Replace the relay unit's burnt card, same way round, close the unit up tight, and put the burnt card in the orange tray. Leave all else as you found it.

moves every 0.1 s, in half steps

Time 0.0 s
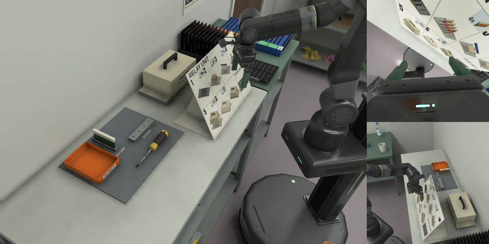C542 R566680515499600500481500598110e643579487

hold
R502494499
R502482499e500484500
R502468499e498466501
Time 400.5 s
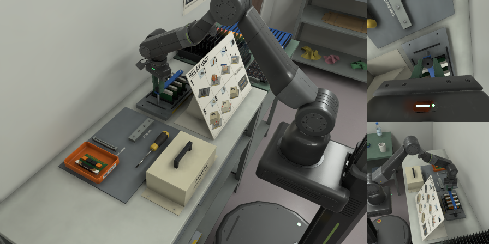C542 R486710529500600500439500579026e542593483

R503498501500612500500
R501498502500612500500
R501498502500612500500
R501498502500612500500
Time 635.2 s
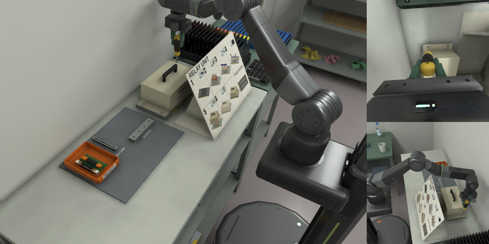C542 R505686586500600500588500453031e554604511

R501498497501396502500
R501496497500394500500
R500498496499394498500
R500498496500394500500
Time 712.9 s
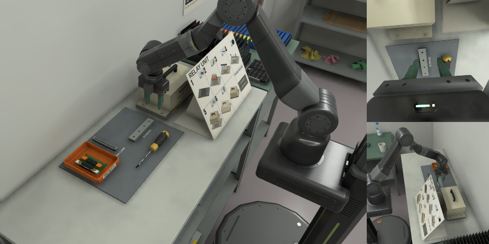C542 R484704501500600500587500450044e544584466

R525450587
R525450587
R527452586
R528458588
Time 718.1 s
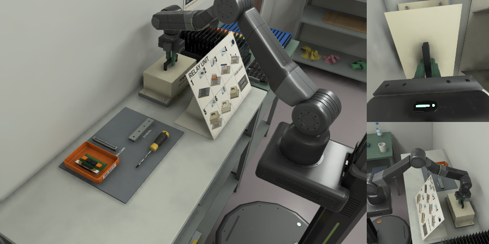C542 R498703571500600499586499450014e549604506

R501492515
R501498508
R502500506
hold
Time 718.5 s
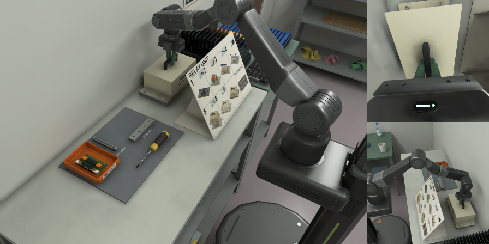C542 R498703573500600499587500450014e548605507

hold
R502500506502502499528
hold
hold
hold
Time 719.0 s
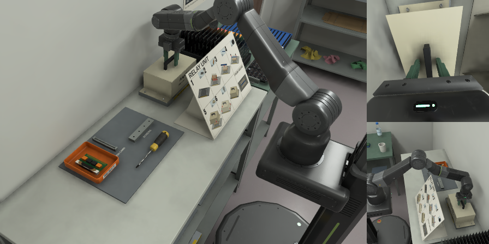C542 R498704574500600500586500449042e548605507

hold
hold
hold
hold
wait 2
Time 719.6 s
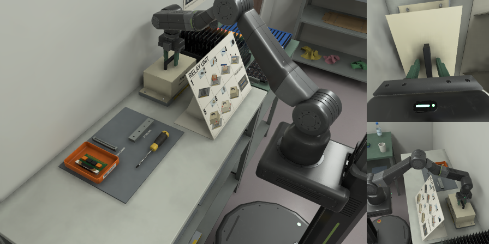C542 R498704574500600500586500449042e548605507

hold
R500496496
hold
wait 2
R501474497500500500504
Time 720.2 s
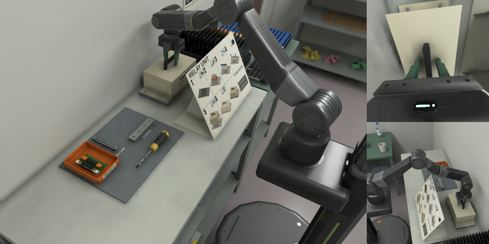C542 R498703574500600500586500449042e548605507

R503446497500500500513
R509416495
R519404489500500500527
R535400479
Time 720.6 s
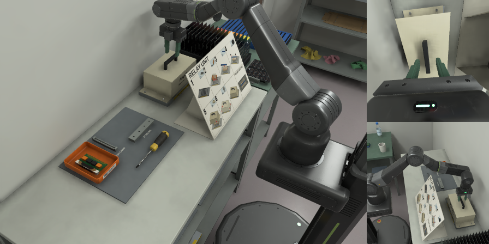C542 R500688573500600500586500449042e553597503

R550408469500500500540
R558412466500500500524
R558412466498500501515
R554416467
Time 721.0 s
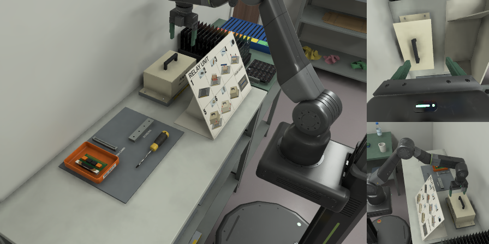C542 R511669566500600500586500449095e564582495

R548424469499500498505
R538442475
R526462484500500500500
R514482493
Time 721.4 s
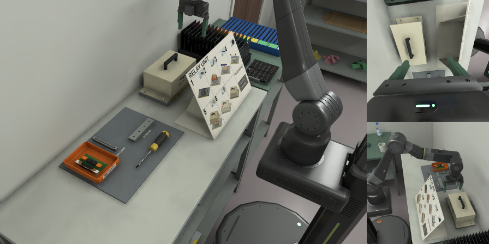C542 R519656561500600500586500449100e572574489

hold
hold
hold
hold
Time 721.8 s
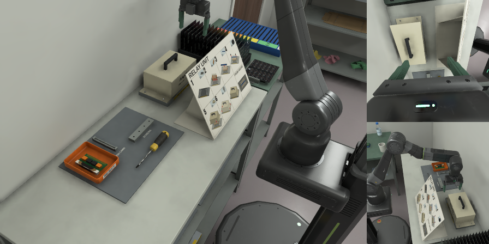C542 R520656561500600500586500449100e572573489

hold
hold
hold
hold
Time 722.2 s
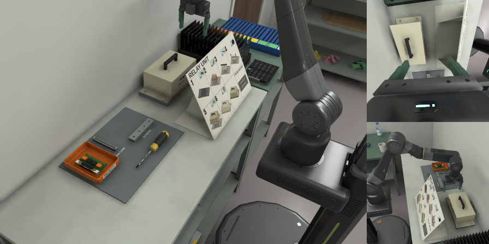C542 R520656561500600500586500449100e572573489

hold
hold
hold
hold
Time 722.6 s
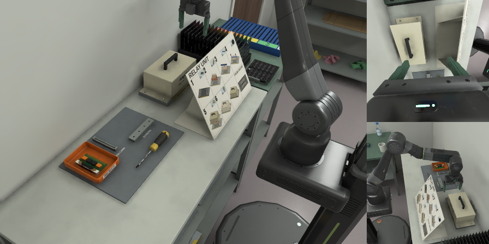C542 R520656561500600500586500449100e572573489

done
